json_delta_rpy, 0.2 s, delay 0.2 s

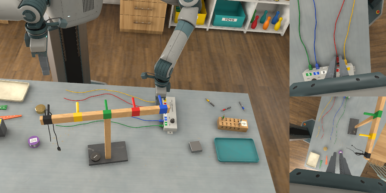R 511 -333 1197, 0 0 -100, 91 -42 0, 13. L 632 145 816, 0 0 -100, -81 59 0, 11. Camera 1377 -566 2022, -51 43 -75, 57 82 8

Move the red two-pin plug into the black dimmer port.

{"right": {"position": {"x": 1.0, "y": 0.0, "z": -0.4}}, "left": {"position": {"x": 10.6, "y": -1.0, "z": -0.1}, "rotation": {"roll": 0.1, "pitch": 0.1, "yaw": 0.0}, "grip": 0.00}}
